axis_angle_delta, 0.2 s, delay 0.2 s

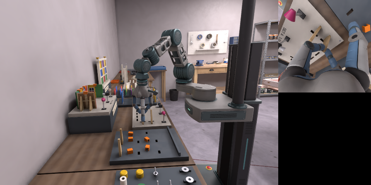R 453 128 75, 4 -9 -100, 100 6 3, 4, tips 0 -12 156, 98 0 156, 0 11 158, -97 0 156. Base. Camera 421 988 402, 5 -97 -24, -100 -4 -5

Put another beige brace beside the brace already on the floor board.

position: 0.0 0.1 1.1; gripper: 3.1; thumb: 0.0 -1.3 0.0; index: 1.7 0.0 -1.1; middle: 0.0 1.3 -0.1; ring: -1.6 0.0 -0.9
base: 0.0 0.0 0.0
